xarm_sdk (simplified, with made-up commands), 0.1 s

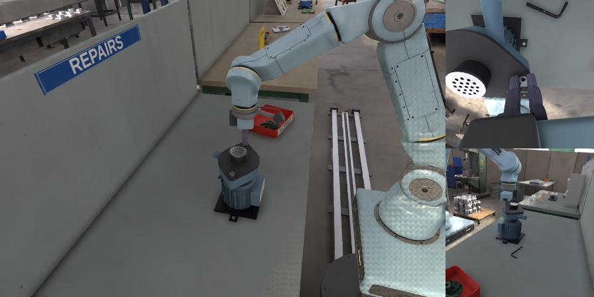R 538 3 183, 1 1 -100, 26 -96 -1, 10. Camera 388 629 648, 26 -75 -61, -96 -29 -6
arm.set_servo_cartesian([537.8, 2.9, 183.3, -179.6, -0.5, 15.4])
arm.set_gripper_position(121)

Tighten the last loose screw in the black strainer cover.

arm.set_servo_cartesian([541.0, 3.0, 182.3, -179.4, 0.0, -10.1])
arm.set_gripper_position(0)
